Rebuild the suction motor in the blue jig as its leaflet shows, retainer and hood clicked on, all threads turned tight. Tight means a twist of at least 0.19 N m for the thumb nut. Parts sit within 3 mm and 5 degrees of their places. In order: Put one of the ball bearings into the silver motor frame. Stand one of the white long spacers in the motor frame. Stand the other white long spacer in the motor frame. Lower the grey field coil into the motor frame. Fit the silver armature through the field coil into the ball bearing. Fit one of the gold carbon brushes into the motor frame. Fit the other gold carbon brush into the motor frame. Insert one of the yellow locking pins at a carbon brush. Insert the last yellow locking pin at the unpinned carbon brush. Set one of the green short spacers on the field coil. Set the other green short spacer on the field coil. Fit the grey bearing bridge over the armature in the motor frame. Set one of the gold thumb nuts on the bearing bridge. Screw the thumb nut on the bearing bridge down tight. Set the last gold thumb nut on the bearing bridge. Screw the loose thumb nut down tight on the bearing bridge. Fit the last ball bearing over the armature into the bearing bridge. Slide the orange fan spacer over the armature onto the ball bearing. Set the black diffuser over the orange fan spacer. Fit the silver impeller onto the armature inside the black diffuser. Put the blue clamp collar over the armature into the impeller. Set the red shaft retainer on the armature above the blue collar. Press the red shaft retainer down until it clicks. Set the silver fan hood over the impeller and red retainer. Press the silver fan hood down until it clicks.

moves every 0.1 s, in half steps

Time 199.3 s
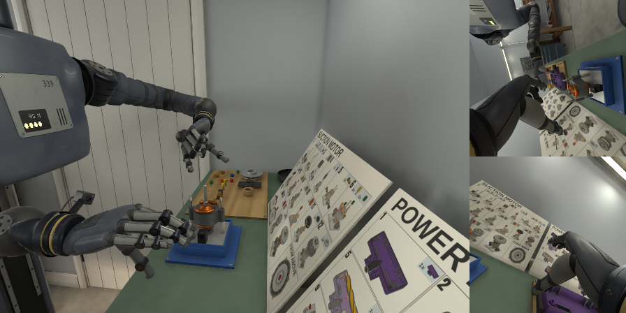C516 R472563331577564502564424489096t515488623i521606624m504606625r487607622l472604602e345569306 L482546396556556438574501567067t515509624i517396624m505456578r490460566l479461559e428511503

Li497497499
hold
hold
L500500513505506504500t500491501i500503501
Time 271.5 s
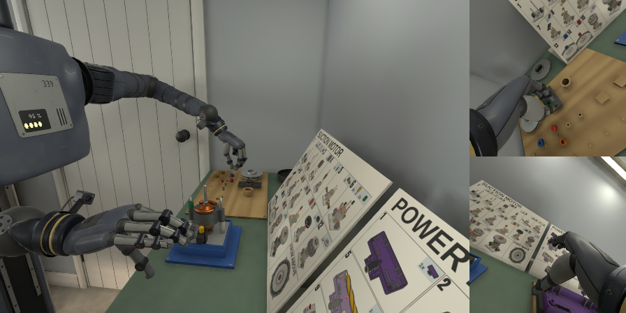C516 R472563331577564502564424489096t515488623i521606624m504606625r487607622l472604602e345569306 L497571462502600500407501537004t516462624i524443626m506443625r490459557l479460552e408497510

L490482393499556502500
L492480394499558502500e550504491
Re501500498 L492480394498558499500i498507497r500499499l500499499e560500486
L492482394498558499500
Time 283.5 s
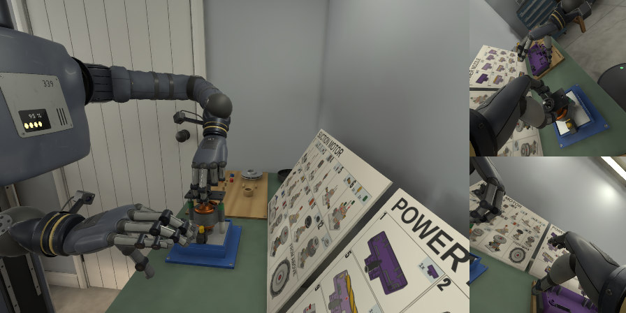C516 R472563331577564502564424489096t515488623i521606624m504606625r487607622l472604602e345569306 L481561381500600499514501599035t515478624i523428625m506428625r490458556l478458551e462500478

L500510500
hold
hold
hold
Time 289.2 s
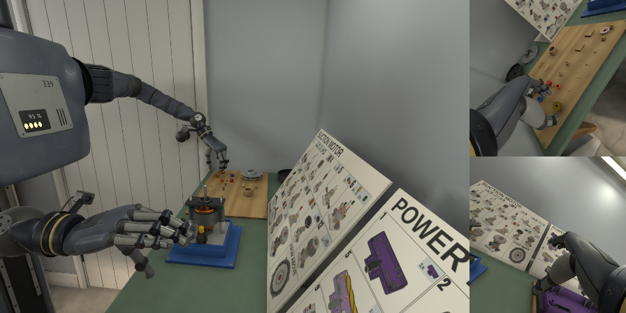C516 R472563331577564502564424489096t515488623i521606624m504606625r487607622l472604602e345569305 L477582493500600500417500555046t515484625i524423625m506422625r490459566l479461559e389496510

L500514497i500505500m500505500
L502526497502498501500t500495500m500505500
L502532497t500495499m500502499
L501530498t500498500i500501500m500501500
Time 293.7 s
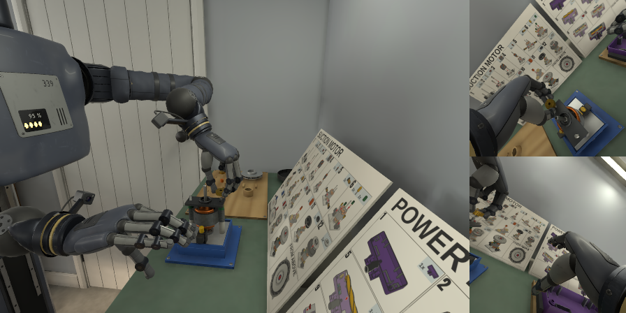C516 R472563331577564502564424489096t515488623i521606624m504606625r487607622l472604602e345568306 L490558379500600500409500541017t515469624i524437625m506437625r490457556l478458551e468501470

hold
L500506500
L497514500501500498500
L496516502t503486496i498509497r500499500
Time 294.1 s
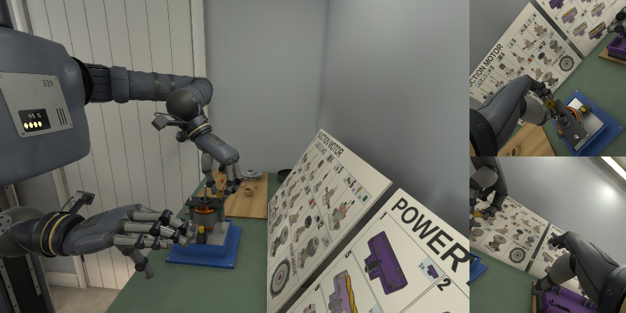C516 R472563331577564502564424489096t515488623i521606624m504606625r487607622l472604602e345568306 L490559379500600501409500540017t515469624i524437625m506437625r490457556l478458551e468502470

L497512500
L500508500
hold
hold
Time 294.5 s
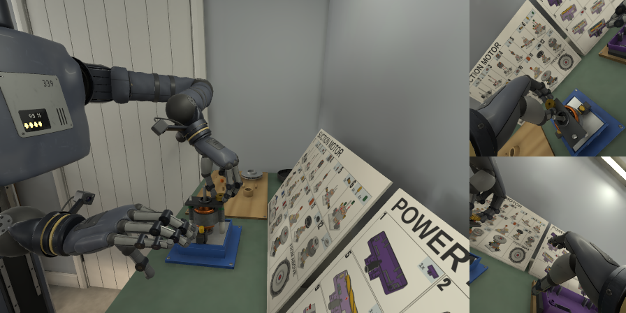C516 R472563331577564502564424489096t515488623i521606624m504606625r487607622l472604602e345568306 L490561379500600501409500540017t516469624i523437625m506437625r490457556l478458551e468503470

hold
L499500502500506500500
L499502502500516500500
L499504502500544500500
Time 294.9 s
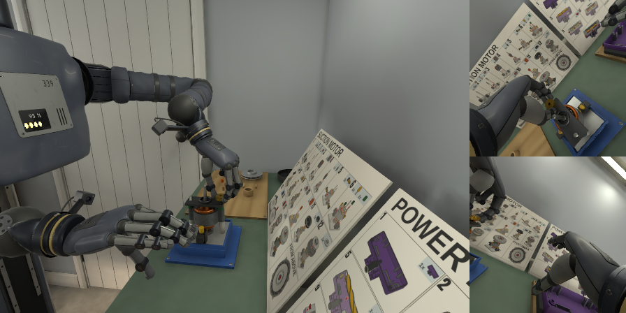C516 R472563331577564502564424489096t515488623i521606624m504606625r487607622l472604602e345568306 L490561379500600501413500549017t516469624i523437625m506437625r490457556l478458551e467503471

L499502502502574501500e477466538
L498502503500584503500
L499502502499578502500t500486496
L499502502499572502500
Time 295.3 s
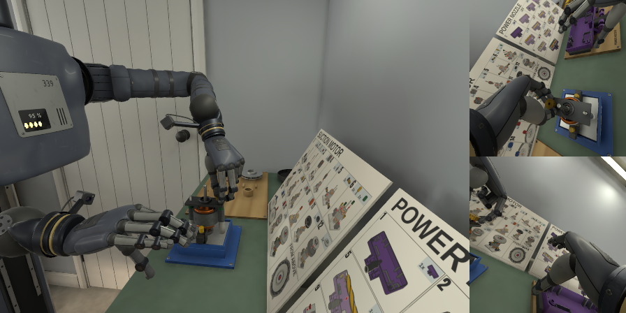C516 R472563331577564502564424489096t515488623i521606624m504606625r487607622l472604602e345568306 L490561380500600501453499588017t516469624i523437625m506437625r490457556l478458551e463496478

L499500502500570500500
L499500502500570500500
L499500502500570500500e508534486
Re503502500 L499500502500570500500e509564482
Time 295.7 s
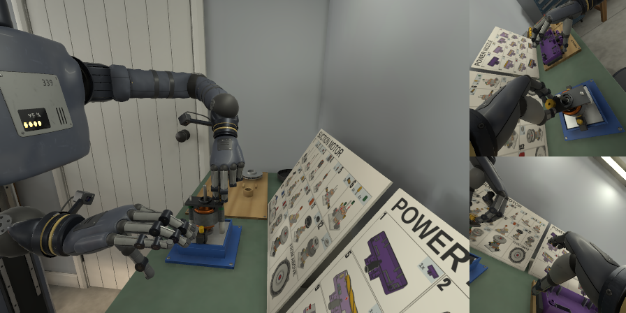C516 R472562331577564502564424489096t515488623i521606624m504606625r487607622l472604602e345568306 L490561380501600501502499600017t516469624i523437625m506437625r490457556l478458551e464498476

L500502503502582501500e516576467
L500502503502602501500
L502502501502616501500
L502500501500618500500
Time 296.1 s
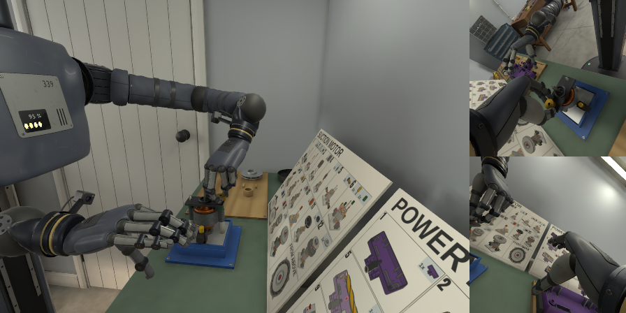C516 R472563331577564502564424489096t515488623i521606624m504606625r487607622l472604602e345569306 L490561380500600501569499572017t515469624i523437625m506437625r490457556l478458551e470509465

L500500500500588500500
L500500500502542501500
L500500503502512501500
L500500503
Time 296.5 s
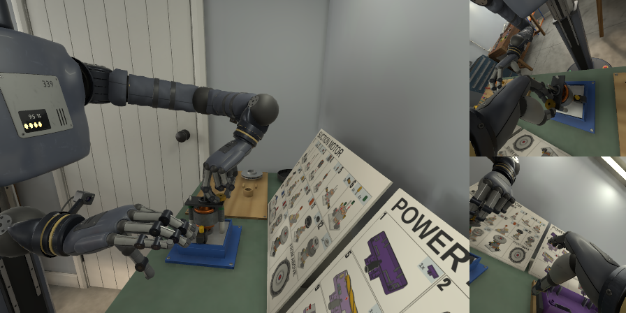C516 R472563331577564502564424489096t515488623i521606624m504606625r487607622l472604602e345569306 L490561380500600500587500549017t515469624i523437625m506437625r490457556l478458551e474510455

Lt500487496
L500500500501498498500t500494498i500504499m500503499
L500500500501496498500t501500500i500499500m500499500
L499498502498466499500t500501500i500498500m500498500
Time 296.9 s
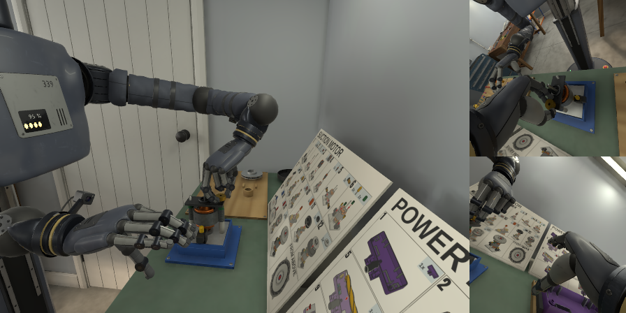C516 R472563331577564502564424489096t515488623i521606624m504606625r487607622l472604602e345569306 L490561380500600501586499552019t515470624i524436625m506436625r490457556l478458551e474510455

L499496502498420499500t500502500i500497500m500497500e470492573
L499490502500392500500t500502500
L499482502500390500500
L498480499498396499500
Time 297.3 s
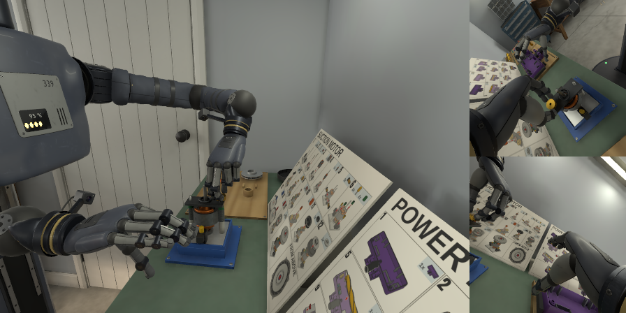C516 R472562331577564502564424489096t515488623i521606624m504606625r487607622l472604602e345568306 L490559380500600502528499596023t515472624i524434625m506434625r490457556l478458551e467508470

L498488496498408499500r500501501l500500501
L497496498498416499500t500501500r500502503l500501504
L498500499498420499500i500499500m500499500r500503505l500501503
L498500499500418500500r500502506l501502505e489524511
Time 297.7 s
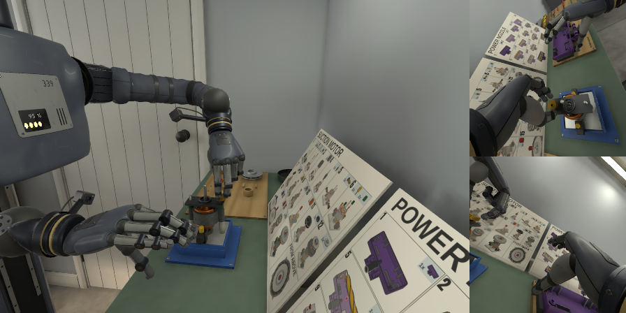C516 R472563331577564502564424489096t515488623i521606624m504606625r487607622l472604602e345568306 L490558380500600501467499594025t515473624i524433625m506433625r490459560l478459554e462504479

L498500499500416500500l501500503e492564494
L501500498500410500500m501500500l500500503e496594476
L503500500501394498500r500500502l500500502e511594445
L503500500500404497500r500500502
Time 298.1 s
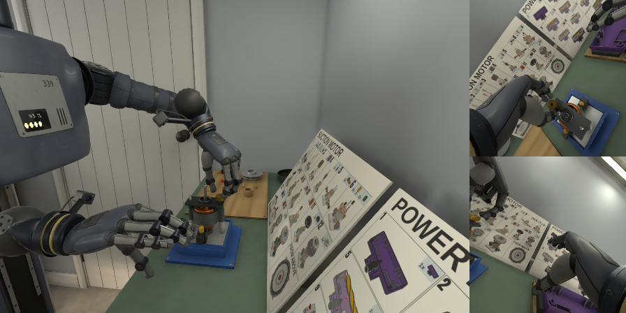C516 R472563331577564502564424489096t515488623i521606624m504606625r487607622l472604602e345568306 L490558380500600501414499552025t515473624i524433625m507433625r490460564l478460558e461520474

L501498498500446497500r500500502
Lr500500502l501500501
hold
hold
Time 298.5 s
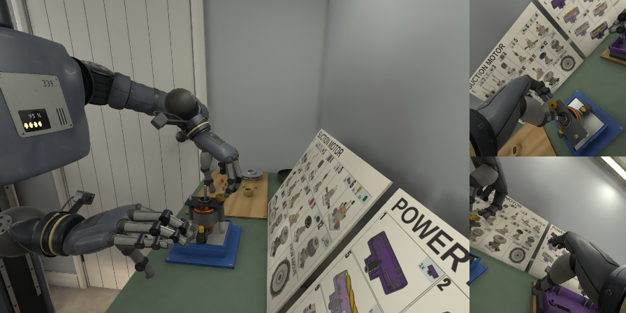C516 R472563331577564502564424489096t515488623i521606624m504606625r487607622l472604602e345568306 L490558380500600501408500539025t515473624i524433625m507433625r490460566l479460559e463523469

L500500500500500500500l500501501
Lt500497500i500503500m500502500
Lt500495500i500504500m500504500
L500500500i500504500
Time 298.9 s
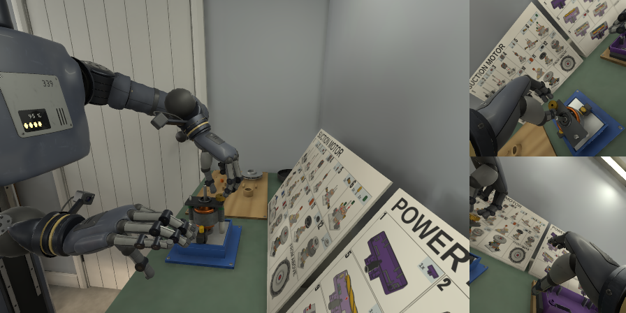C516 R472563331577564502564424489096t515488623i521606624m504606625r487607622l472604602e345568306 L490558380501600500408500539019t515470624i524436625m507436625r490460566l478461560e463523469

Lt500496500i500505500m500504500
Lt500496500i500504500m500504500
Lt500499500i500502500m500502500
Lt501490497i499505499m499504499r500500499l501500499
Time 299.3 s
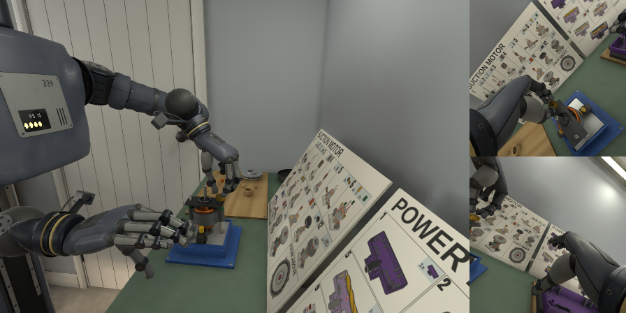C516 R472563331577564502564424489096t515488623i521606624m504606625r487607622l472604602e345568306 L490558380500600501408500539012t515466624i524440625m507439625r490460566l478461560e463524469

Lt500499500i500501500m500502500r500499500l501500500
Lt501487496i499506498m500506498r500500499l500500499
Lt503476489i498512495m499512494r500500497l500500498
L500502500500494500500t500498500i500502500m500501500r500501500l500499500
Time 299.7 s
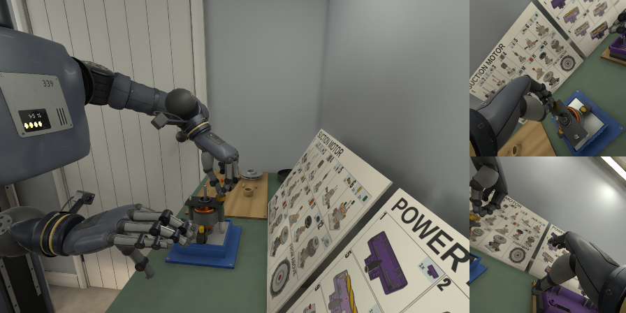C516 R472563331577564502564424489096t515488623i521606624m504606625r487607622l472604602e345568306 L490558380501600500408500538000t516453620i523445624m506447622r490460564l479461558e463524469

L500508500502456501500t499511504i501496502m500495503r500500501l500500501
L500514500502422501500
L500512497500474500500
L498512499502560501500t500506501i501496501
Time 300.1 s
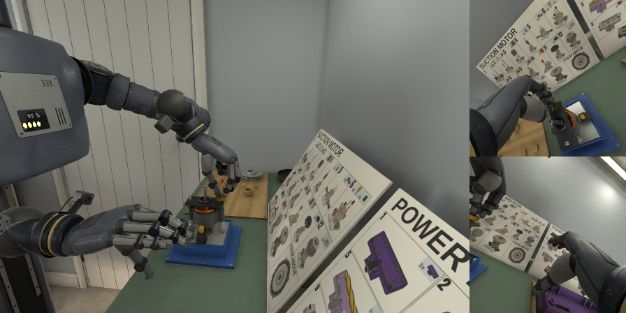C516 R471563330577564502564424489096t515488623i521606624m504606625r487607622l472604602e345568306 L490558379500600501402500518003t513461623i523443625m506442625r490460566l478461559e466527462

L498512503500604503500i501496501e463466588
L498512506500610503500t502507502e467454581
L499512504499604502500t501508502i499500500m501497501e474456559
L500510503499598502500t500510503i500501500m501497502
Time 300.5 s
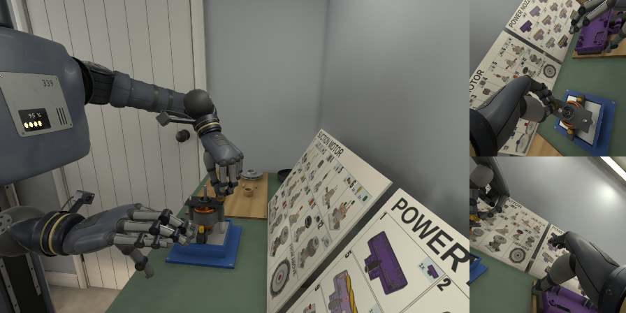C516 R471562331577564502564424489096t515488623i521606624m504606625r487607622l472604602e345568306 L490559379500600501442499582003t516460623i524441626m506443624r490460566l478461559e460518476

L500510503499594502500t499511503i500501500m501496502
L502510504499592502500t499511503
L501512506499592502500t499512503m500496502
L501512506500594500500m500495502
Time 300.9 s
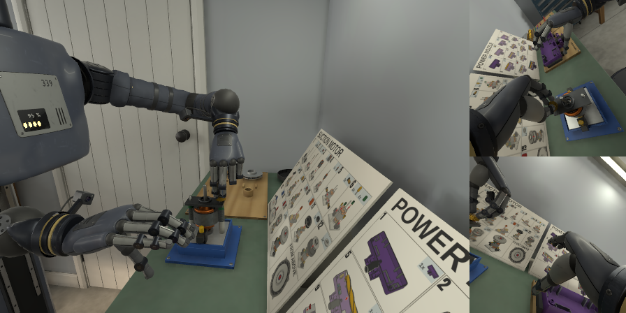C516 R471562331577564502564424489096t515488623i521606624m504606625r487607622l472604602e345568306 L490558379500600501506499600005t516462623i524441626m507442625r490460566l478461559e461515476

L502512504500604500500t498513503
L503512502500614503500t498513503
L503510502500620503500t499502501
L502506501500612503500t500494499m500494504
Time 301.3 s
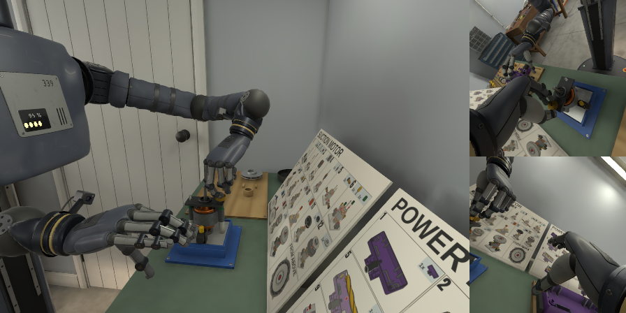C516 R472563331577564502564424489096t515488623i521606624m504606625r487607622l472604602e345568306 L490559380500600500576500564016t514473626i524441626m506443624r490460566l478461559e470517461

L499500502502570501500t501492498
L499494502502516501500e507490488
L498496503500450500500t500497499m501493503
L498498503501402498500
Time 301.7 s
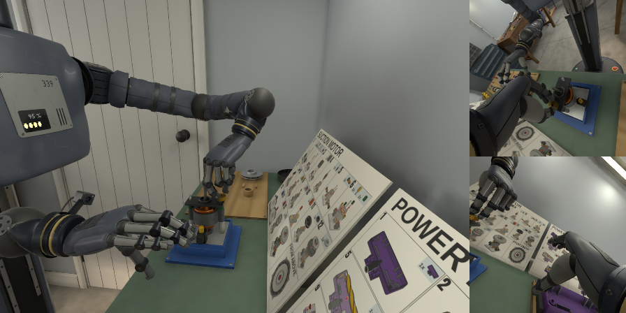C516 R472563331577564502564424489096t515488623i521606624m504606625r487607622l472604602e345569306 L490558380500600501573499569011t515466624i524441626m507437627r490460566l478461559e471516457

L498498503500384500500m500501499e454498594
L499498502498384499500m500504498
L498500499498394499500
L498500499498404499500m500505498
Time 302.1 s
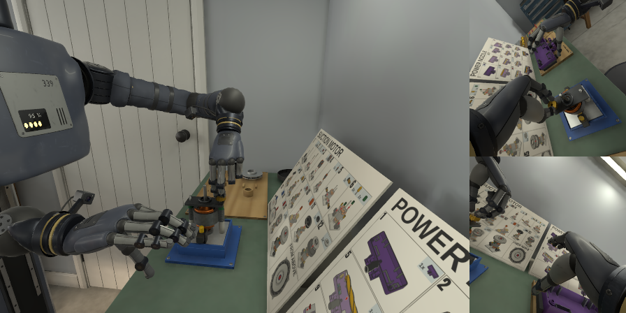C516 R472562331577564502564424489096t515488623i521606624m504606625r487607622l472604602e345568306 L490558380500600501501499600010t515465624i524441626m507440626r490460566l478461559e463515474

L498500499498408499500e476502530
L498500499498408499500m500501500e480538510
L500500497500406500500e486570486
L501500498500400500500
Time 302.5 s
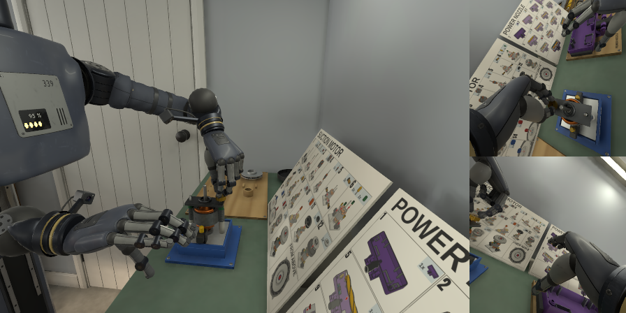C516 R472562331577564502564424489096t515488623i521606624m504606625r487607622l472604602e345568306 L490558380499600501438499578009t515465624i524441626m507441626r490460566l478461559e458522477

L501500498501392498500
L501504498501386498500
L501512496501380498500
L500514497501432498500e515544433
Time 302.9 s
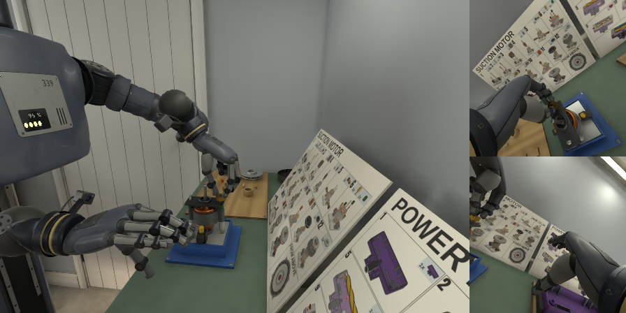C516 R472562331577564502564424489096t515488623i521606624m504606625r487607622l472604602e345568306 L490558379501600499401501510009t515465624i524441626m507442625r490460566l478461559e463531463

L497512500503526502500
L496512505503594502500
L498510506502614501500m500497502
L501510506500612503500
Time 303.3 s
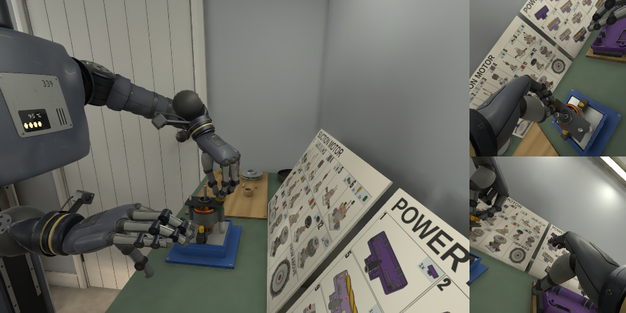C516 R471562331577564502564424489096t515488623i521606624m504606625r487607622l472604602e345569305 L490559379501600501425500566005t516463624i524441626m506444624r490460566l478461559e459529471

L502510504500606503500m500495503
L503510502500600503500t498503501
L503510502500598503500m500494503
L503510502499600502500t498503501m500493504
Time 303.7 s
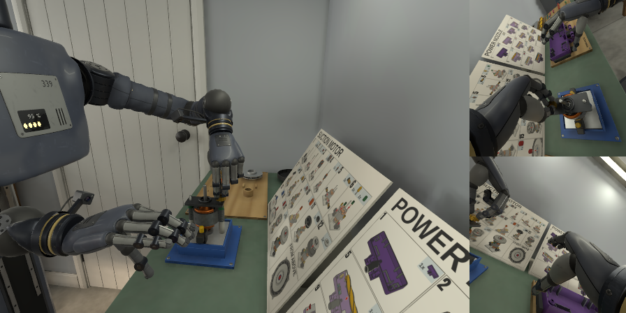C516 R471562331577564502564424489096t515488623i521606624m504606625r487607622l472604602e345569305 L490559380500600501487499599006t516464624i524441626m506444624r490460566l478461559e459523476

L503510502499604502500t498504501m500492504
L504510501500612503500
L506510499500620503500m501491504
L504510498500626503500t498504500m501490504e552484406
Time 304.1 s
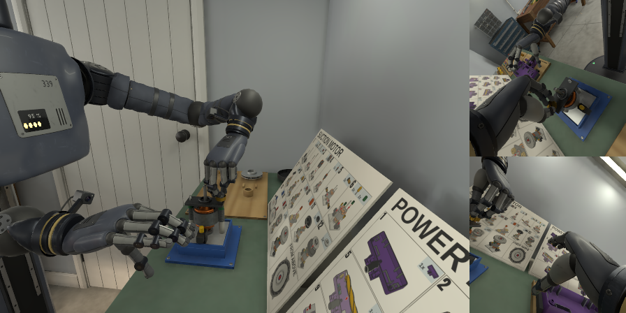C516 R471562331577564502564424489096t515488623i521606624m504606625r487607622l472604602e345569306 L490559380501600501564499577008t515466625i524441626m506445623r490460566l478461559e466523464

L502506497500608503500i499500499e544476415
L501498498500560503500m501489505
L498492499500502503500t501499500m501488505
L497496500499440502500t501497500i500501500m501490504
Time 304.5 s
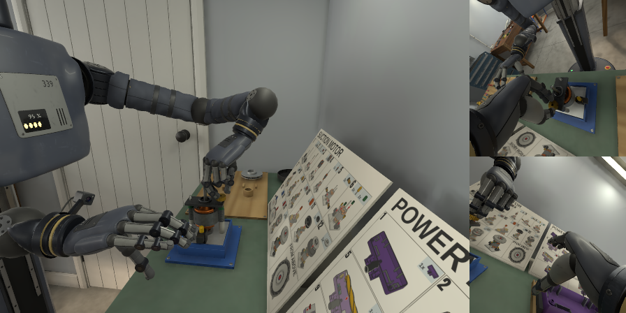C516 R472563331577564502564424489096t515488623i521606624m504606625r487607622l472604602e345569306 L490558379500600501582499557014t514468625i523441625m507435628r490460566l478461559e472519454

L498500503500398500500m500496502
L499498504500380500500t501498500m500505498
L499498502498382499500m499508497
L498498496498390499500
